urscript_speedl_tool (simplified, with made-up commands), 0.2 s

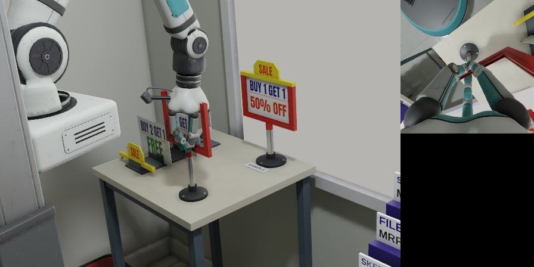R -86 563 1408, -13 99 -2, 74 11 67, 15, tips 0 -4 146, 10 -2 151, 9 20 146, -11 19 147, -11 -4 148. Base. Camera 707, -3 36 93, 100 9 0

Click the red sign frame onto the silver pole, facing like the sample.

speedl(in_tool([0.001, -0.002, -0.001, 0.00, 0.00, 0.00]), a=5)
rq_move(232)
set_thumb([0.000, 0.000, 0.000])
set_index([0.012, -0.006, -0.007])
set_middle([0.001, 0.008, -0.003])
set_ring([-0.002, 0.008, -0.002])
set_little([-0.008, 0.003, -0.001])
set_base([0.000, 0.000, 0.00])
